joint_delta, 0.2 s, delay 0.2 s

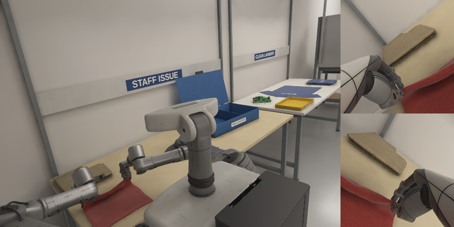R joints 64 44 -66 100 35 -74 73, 755 -134 861, 11 0 -99, 99 -1 11, 1, tips 18 47 132, 24 64 135, 6 63 135, -12 59 131. L joints 81 47 -89 100 41 -62 88, 757 108 861, 11 0 -99, -99 1 -11, 0, tips 18 -48 131, 25 -63 135, 6 -64 135, -11 -59 132. Torso joints 618. Base. Camera -272 352 1549, 73 -61 -29, -66 -74 -11

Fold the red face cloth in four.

R473531508601423463552499t501514494i498488496m500494497r500500500 L486536508599406444565500t500487495i498511496m500508497r500501500 B500500500
